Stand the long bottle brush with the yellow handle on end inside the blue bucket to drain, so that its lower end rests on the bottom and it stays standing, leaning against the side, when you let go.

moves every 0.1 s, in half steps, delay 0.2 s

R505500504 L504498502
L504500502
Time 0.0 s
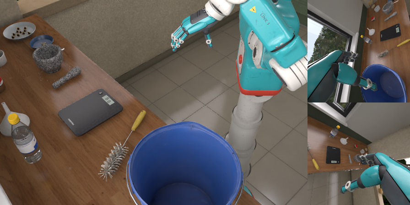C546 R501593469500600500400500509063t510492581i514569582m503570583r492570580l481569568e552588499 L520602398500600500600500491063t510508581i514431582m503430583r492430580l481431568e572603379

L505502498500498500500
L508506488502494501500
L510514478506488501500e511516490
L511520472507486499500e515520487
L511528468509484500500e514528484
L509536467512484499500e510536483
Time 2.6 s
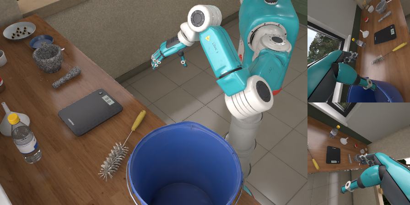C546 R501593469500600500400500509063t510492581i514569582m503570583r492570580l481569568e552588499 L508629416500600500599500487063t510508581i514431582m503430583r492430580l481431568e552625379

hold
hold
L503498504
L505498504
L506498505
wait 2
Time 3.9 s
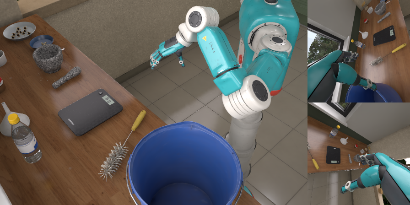C546 R502593469500600500400500509063t510492581i514569582m503570583r492570580l481569568e552588499 L506634421500600499599500486063t510508581i514431582m503430583r492430580l481431568e548627381

L470578568499506502500
L469580565499506502500
L470580563500506500500
L470584559500506500500
L471586557499506502500
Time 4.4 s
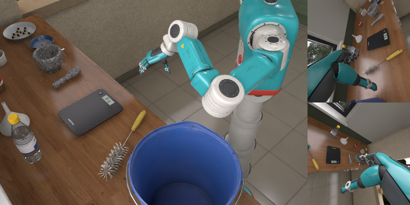C546 R501593469500600500400500509063t510492581i514569582m503570583r492570580l481569568e552588499 L496656439500600498598500480063t510508581i514431582m503430583r492430580l481431568e537635391

L473588553499506502500
L473590549499508502500
L472592544499510502500e487540547
L474594541499510502500e489536548
L477598535499510502500
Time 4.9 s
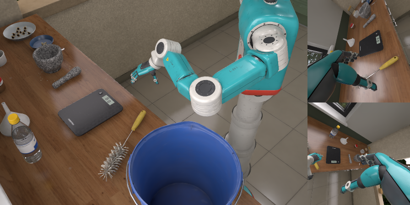C546 R501593469500600500400500509063t510492581i514569582m503570583r492570580l481569568e552588499 L488680453500600498596500474063t510508581i514431582m503430583r492430580l481431568e531647403

L480596528499510502500
L487584518499512502500
L495566511499512502500
L500536504
hold
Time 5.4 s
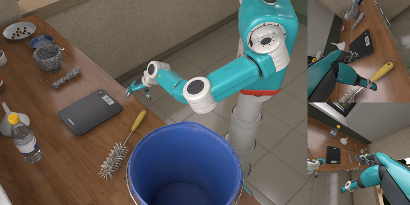C546 R501593470500600500400500509063t510492581i514569582m503570583r492570580l481569568e552588498 L482705460499600497593500464063t510508581i514431582m503430583r492430580l481431568e531657413

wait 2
L504498502
R504502502 L504500502
R504512502e491516500 L504510502e509528509
R504526502e486534502 L504524502e520564514
R505538504e486546502 L504534502e523580517
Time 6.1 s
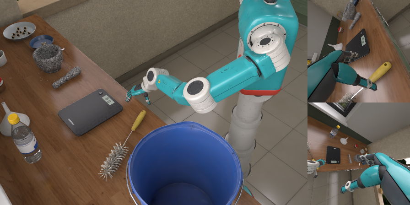C546 R501593469500600500400500509063t510492581i514569582m503570583r492570580l481569568e552589499 L481708461498600497593501462063t510508581i514431582m503430583r492430580l481431568e532660415

R505536504e487548499 L503534499e522576519
R505524503e491534496 L503522499e519558520
Re493516497 Le513532519
hold
hold
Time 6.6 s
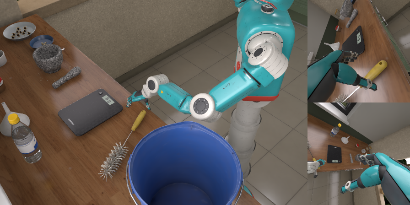C546 R501601470500600500400500509063t510492581i514569582m503570583r492570580l481569568e549598499 L481716460498600497593500462063t510508581i514431582m503430583r492430580l481431568e538677418

hold
L504522497t500496501i500503501m500505500r500505500l500503502
L503544493t500495501i500505501
L503550493t500494501m500505500r500505500l500504502
L504546495t500495500i500504500m500505500r500505500l500504502
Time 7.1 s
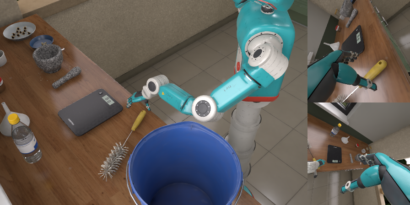C546 R501601469500600500400500509063t510492581i514569582m503570583r492570580l481569568e549598499 L481719460498600497593500462063t510506582i514432583m503433583r492433580l481433568e540678419

L504536497t500496500i500503500m500505500r500505500
L504524497t500497500i500503500m500505500r500505500l500503501
L503512499t500496500i500503500m500505500r500505500l501504501
L504504500i500503500m500505500r500505500
L504500502t500497500i500503500m500505500r500505500l500508501
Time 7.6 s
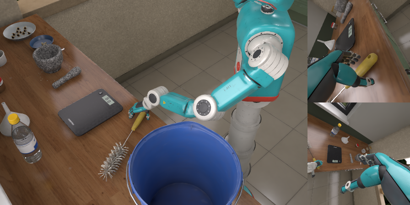C546 R501601470500600500400500509063t510492581i514569582m503570583r492570580l481569568e549598499 L481729459498600497593500462049t510499582i514439583m503440583r492440580l481439571e540679422

Lt500497500i500503500m500505500r500505500
Lt500497500i500503500m500505500r500505500l500506500
L504498500t500497500i500503500m500505500r500505500l500505500
L504502500t500496500i500503500m500505500r500505500l500505500
L504504500i500503500m500505500r500505500l500505500
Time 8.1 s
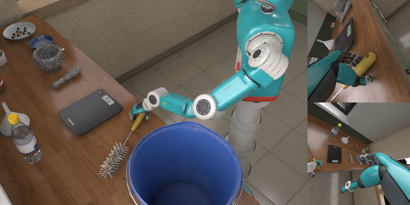C546 R501601470500600500400500509063t510492581i514569582m503570583r492570580l481569568e549598499 L481730459498600497593500462038t510494582i514443583m503448583r492448580l482448572e540679422

L504504502t500496500i500504500m500505500r500505500l500505500
L504504502t500496500i500504500m500505500r500505500l500505500
L504504500499500497500i500504500m500505500r500505500l500505500
Lt500495500i500504500m500505500r500505500l500505500
Lt500494500m500505500r500505500l500505500
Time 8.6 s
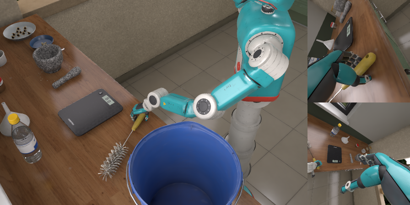C546 R502601469500600500400500509063t510492581i514569582m503570583r492570580l481569568e549598499 L482730459498600497593500462031t509492582i513446583m503456583r492456580l482456572e540679423

L504504500500500500500t500493500m500505500r500505500l500505500
Lt500498500i501505500m500506500l500505500
Lm500501500r500500499l500506500
Li500506499l501501500
Li500507499r500499500
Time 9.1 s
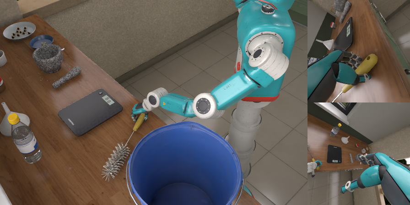C546 R501601470500600500400500509063t510492581i514569582m503570583r492570580l481569568e549598499 L481730459499600497593500462024t510490583i514449583m503461583r492461581l481463572e540679423

L505502498i500506500
Li500504500
Li500504500
Li500505500
hold
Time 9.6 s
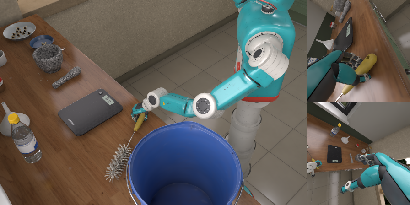C546 R501601470500600500400500509063t510492581i514569582m503570583r492570580l481569568e549598499 L481730459499600497593500462021t510490583i514456583m503461583r492460581l482463572e540679423

Li500506500
Li500507499
Li500508499
L507502499i500509499
L507496499
L507490499t501486497i500506497m500504498r500502499l500501499
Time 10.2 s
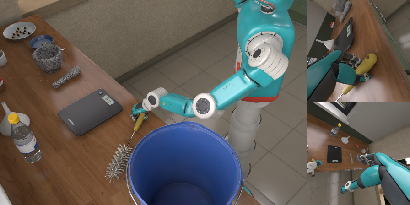C546 R501601470500600500400500509063t510492581i514569582m503570583r492570580l481569568e549598499 L481730459498600497593500462019t510489583i514460584m503461583r492460581l482463572e540679423

L504478500t503470490i499513494m500508496r500504499l500502499
L504468500t505460479i498519489m500511494r501505498
L504458500t505462478i498521488m501512494r501506498l501502499
L504450500t503472483i498520488l502505498
L503448499t503483490i498522486m501505499l501502500
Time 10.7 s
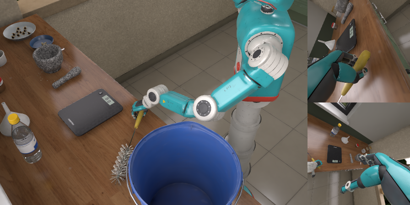C546 R501601469500600500400500509063t510492581i514569582m503570583r492570580l481569568e549598499 L482724459499600497593500462000t510468577i514467581m502470579r492465579l482464572e540679420

L502452501
L504462502t504482489i498522486m501505498r500501500
L504472502t505480487m500506497l500502499
L504484502i498520487l500503499
Lt504486493i498515491m500504498
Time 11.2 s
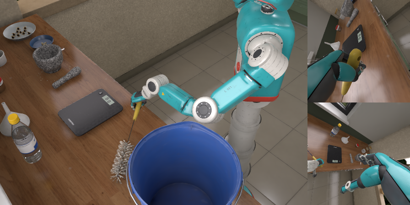C546 R501601469500600500400500509063t510492581i514569582m503570583r492570580l481569568e549598499 L482713459499600497593500462000t509469578i514471581m503472580r492467578l482465572e539677417

Lt503487494i498513492m500503498
Lm500504498l501501500
Li498514491
hold
L503498499t504486494l500501500
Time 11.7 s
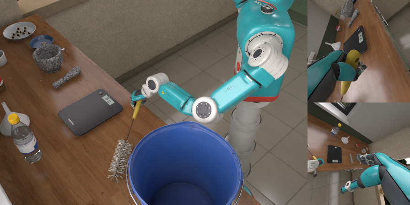C546 R501601469500600500400500509063t510492581i514569582m503570583r492570580l481569568e549598499 L482713459499600497593500462000t509470579i514472581m503472581r492468578l482467572e539676417

hold
L503498499
Lm500505497l500502499
hold
hold
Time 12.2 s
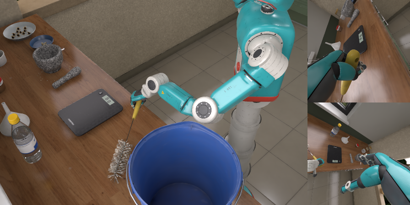C546 R501601469500600500400500509063t510492581i514569582m503570583r492570580l481569568e549598499 L481713458499600497593500462000t509470579i514471581m503472581r492468578l481467572e539676417

L487488499502502505500
L470476497505506509500
L453462496507510512500
L440448492510512516500
L435436483513514519500l500502500
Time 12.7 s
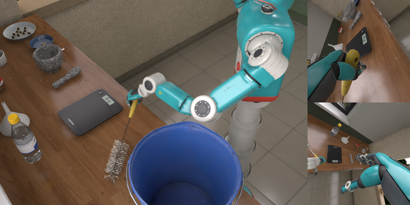C546 R501601469500600500400500509063t510492581i514569582m503570583r492570580l481569568e549598499 L475708458493600500591506458000t510470580i514471581m504472581r492468578l481468571e536674417

L439428475516512518500
L448422465517510515500t504485492i498515490
L459420456517508510500t505482490i497517489m500507496l501503499
L473422454517506506500t505479487i497518487m500508495r500501500
L484432459514504502500t506478486i497519487l500503499
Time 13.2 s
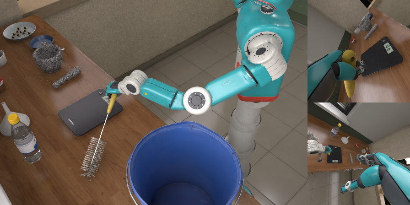C546 R501601469500600500400500509063t510492581i514569582m503570583r492570580l481569568e549597499 L458690450481597516584525452000t510469580i514471581m503472581r492468578l482468572e530663415

L494458475t506478485i496519485m501509494
L503484493502500501500i496519486r500501500
Lt506478485
hold
Lr500501500
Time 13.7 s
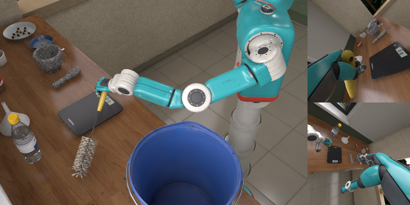C546 R501601469500600500400500509063t510492581i514569582m503570583r492570580l481569568e549597499 L455680444480595523583529452000t509469579i514472581m503473581r492469578l482469572e528658413

Lt506478486l499503499
hold
L507498503r500501500
Lm501508495
Lt506478485
Lr500501500
hold
L505486498498498499500r500501500
L502466490498496499500r500501499
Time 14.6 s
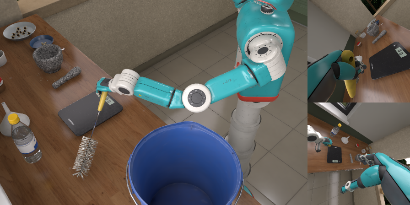C546 R501601469500600500400500509063t510492581i514569582m503570583r492570580l481569568e549597499 L456680444480595523583529452000t510468579i514472581m503474581r492471578l482469572e528659413

L500444480497494496500r500501499
L499426473496492494500
L501412470496490494500
L506402469495488496500i496518487
L513396468494486495500
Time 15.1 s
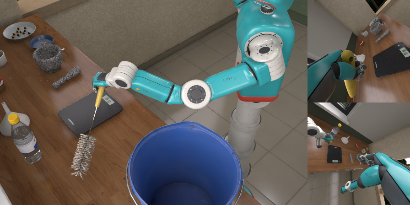C546 R501601469500600500400500509063t510492581i514569582m503570583r492570580l481569568e549597499 L454668439482596520586525456000t509468579i514472581m504477579r492472577l482469572e526650412

L518396466493484497500
L524398467493482497500
L531400468492480498500
L536402466493478501500
L543404465492476503500
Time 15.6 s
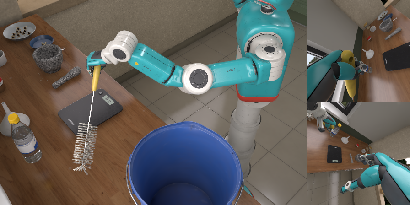C546 R501601469500600500400500509063t510492581i514569582m503570583r492570580l481569568e549597499 L457640429484598512593520468000t509468579i514472581m504477579r492472577l482469572e526634410

L549412461492474503500e517450484
L557422454492470503500
L563444446496466505500
L565472438503464504500
L558498439509468504500
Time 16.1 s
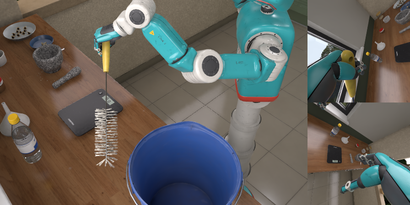C546 R501601469500600500400500509063t510492581i514569582m503570583r492570580l481569568e549598499 L469617417480598501597521491000t509468579i514472581m504477579r492472577l482469572e531624403

L545516446510476502500
L532518464508486502500t507478485
L517510488504494502500t506481489i496516489m501503498r500500501
Lt506488494i497513492m500501500r500499501
L503498504498500499500
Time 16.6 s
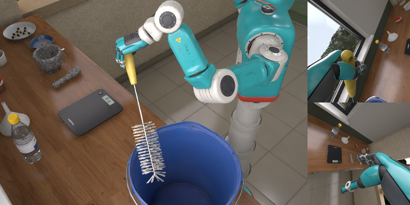C546 R501601469500600500400500509063t510492581i514569582m503570583r492570580l481569568e549598499 L480618403476597504596523514000t509467579i514472581m504477579r492472577l482469572e537630392

Lt506487494
Lm500502499
L510508494502498501500
L518524475508494502500t506486493
L524544458515490505500
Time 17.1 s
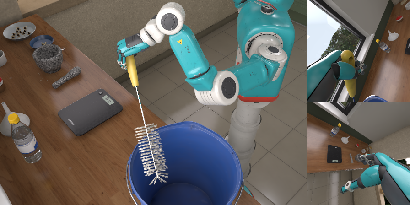C546 R501601469500600500400500509063t510492581i514569582m503570583r492570580l481569568e549598499 L481618403476597503596523515000t509468580i514471581m503477579r492471578l482469572e537630391

L527562447521490508500
L529572443525490507500
L527578447528490507500t506484491i496515491
L524580458530492507500e602500453
L517582468532492506500e598470466
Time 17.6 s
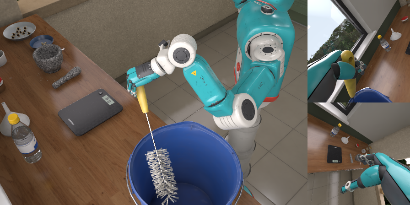C546 R501601469500600500400500509063t510492581i514569582m503570583r492570580l481569568e549598499 L486634391470594518593524527000t509468580i514471581m503477579r492471578l482469572e554642377

L513580477532492506500t506481488i496516489m501504497r500501500e574458484
L512578484532492508500t507478486i495518488
L514566489532492508500t507477484i495518487m501505496r500502499
L514548493527492508500t506485491i497514491m501503498r500501500
L514530498520494509500t506488494i497513492m500502499
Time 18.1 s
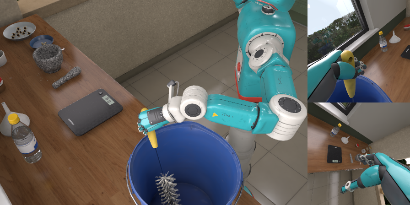C546 R501601469500600500400500509063t510492581i514569582m503570583r492570580l481569568e549598500 L489655384463583542589520541000t509467579i514472581m504477579r492472578l481469572e573632372

L514518502516494508500i497510494
L513510506513496506500
L509504504507496503500
L506500505504498502500i498509494l500503498
hold
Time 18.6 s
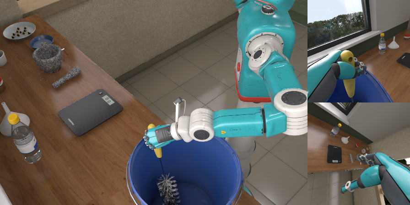C546 R501601469500600500400500509063t510492581i514569582m503570583r492570580l481569568e549598500 L492662383455571553585518549000t509466579i514474580m503477580r492473579l481469572e576630372

L503498504i498509495
L503498504500500500500
hold
hold
hold
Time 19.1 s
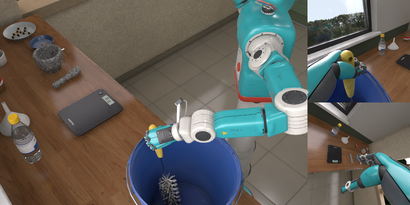C546 R501601469500600500400500509063t510492581i514569582m503570583r492570580l481569568e549598500 L492662383454571554585517550000t509465579i514473580m503477580r492473579l481469571e576630372

L502498505
L500498504
hold
hold
hold
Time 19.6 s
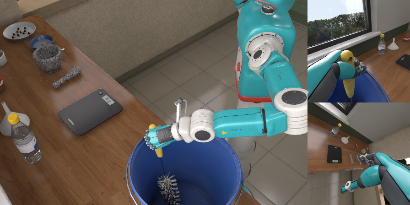C546 R501601469500600500400500509063t510492581i514569582m503570583r492570580l481569568e549598500 L492662384454571554585517550000t509465579i514474580m503477580r492473579l481469571e576630372

L505500504t503494498i499505498m500501499l500501500
L505502504t500499500i500501500m500501500l501500500
L503502504t500502500i500498501m500498500r500498500l500499500
L503500504t500505501i500497501m500495501r500495500l500496500
Lt500513501i499491500m500485502r499486501l499488501
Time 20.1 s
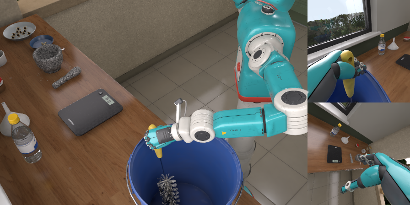C546 R501601469500600500400500509063t510492581i514569582m503570583r492570580l481569568e549598500 L492662384454571554585517550000t509466579i514471581m503477580r492473579l481468571e576630372

Lt501531502i499472499m500470504r498477502l501479501
L503496504t502542501i499463497m500466506r499477502l500479501
L502492505t501535504i500475500r500484501l501486500
L500490509t500510500i500493501r501490500l501492499
L497488512498500499500t499496501m499496500
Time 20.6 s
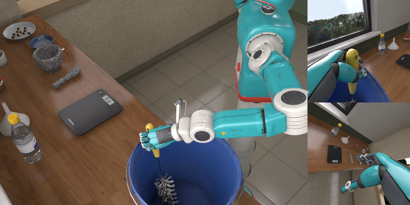C546 R501601469500600500400500509063t510492581i514569582m503570583r492570580l481569568e549598500 L492662384454571554585517550041t510497582i513442581m503449583r491448581l480445573e576630372

L493488514497500496500l501498499
L492490516495500496500
L495494515495500497500t500499500
L496498514496500498500
L498500510496500498500
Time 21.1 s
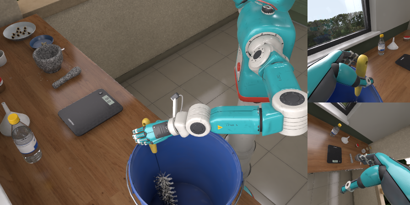C546 R501601469500600500400500509063t510492581i514569582m503570583r492570580l481569568e549598499 L490660386456573552586516549046t510498582i513441583m502442583r492441581l482442572e574631372

hold
L509488500
L517472492
L528460487
L539452483
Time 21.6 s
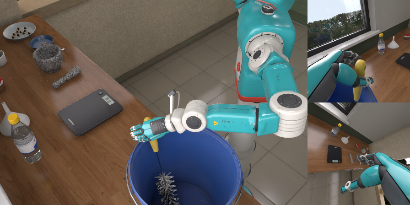C546 R501601469500600500400500509063t510492581i514569582m503570583r492570580l481569568e549598500 L489658387457575551586517549046t510497582i513441583m502442583r492441581l482442572e574631372

L550446484
L560442486
L566444491
L567450494
L561460498
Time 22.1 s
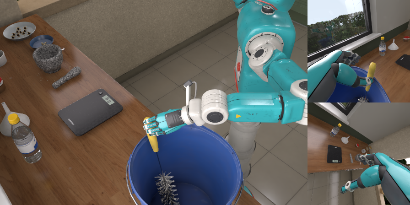C546 R501601469500600500400500509063t510492581i514569582m503570583r492570580l481569568e549598500 L501645382456574551586517549046t510497582i513441583m502442583r492441581l482442572e588623375

L548472501
L528484502
hold
hold
hold
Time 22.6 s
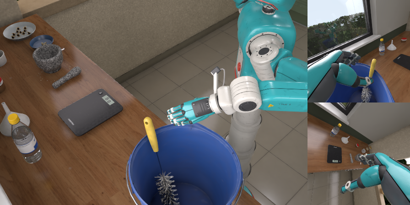C546 R502601469500600500400500509063t510492581i514569582m503570583r492570580l481569568e549598499 L513637381457574551586517549046t510497582i513441583m502442583r492441581l482442572e597622377

hold
hold
hold
hold
hold
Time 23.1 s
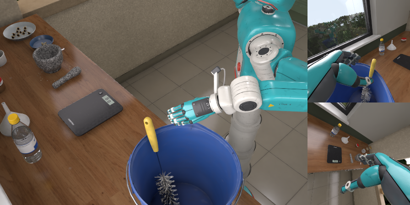C546 R501601469500600500400500509063t510492581i514569582m503570583r492570580l481569568e549598499 L513637381457574551586517549046t510497582i513441583m502442583r492441581l482442572e597622377

hold
hold
hold
hold
hold
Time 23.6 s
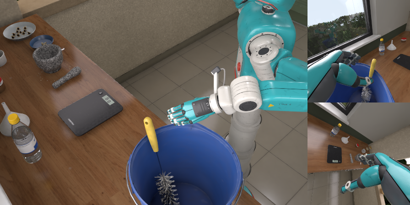C546 R501601469500600500400500509063t510492581i514569582m503570583r492570580l481569568e549598499 L513637381457574551586517549046t510497582i513441583m502442583r492441581l482442572e597622377

hold
hold
hold
hold
hold
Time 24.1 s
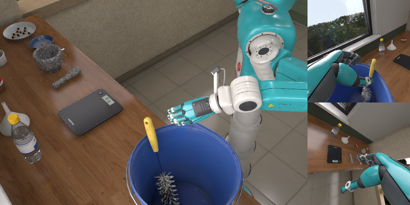C546 R501601469500600500400500509063t510492581i514569582m503570583r492570580l481569568e549598499 L513637381457574551586517549046t510497582i513441583m502442583r492441581l482442572e597622377

done
